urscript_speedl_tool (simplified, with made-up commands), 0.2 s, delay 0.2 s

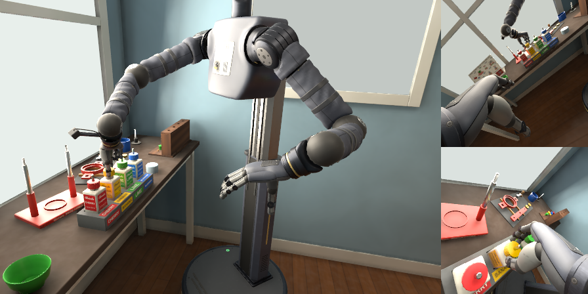R -385 427 919, -2 100 0, -37 -1 93, 35, tips 15 22 124, 24 73 125, 5 73 125, -11 43 56, -22 42 51. L 82 347 602, -25 96 8, 92 26 -29, 96, tips 15 12 123, 21 -106 124, 4 -106 125, -13 -107 122, -28 -104 102. Base. Camera 1362, 1 33 94, 100 -4 0

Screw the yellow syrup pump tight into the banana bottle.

right: speedl(in_tool([0.000, 0.000, -0.002, 0.03, 0.01, -2.04]), a=5)
right: rq_move(135)
right: set_thumb([0.000, 0.000, 0.000])
right: set_index([0.000, 0.000, 0.000])
right: set_middle([0.005, -0.005, 0.000])
right: set_ring([-0.002, -0.001, 0.017])
right: set_little([0.000, 0.001, 0.018])
left: speedl(in_tool([0.000, 0.000, 0.000, 0.00, 0.00, 0.00]), a=5)
left: rq_move(0)
left: set_thumb([0.000, 0.000, 0.000])
left: set_index([0.000, 0.000, 0.000])
left: set_middle([0.000, 0.000, 0.000])
left: set_ring([0.000, 0.000, 0.000])
left: set_little([0.000, 0.000, 0.000])
set_base([0.000, 0.000, 0.00])
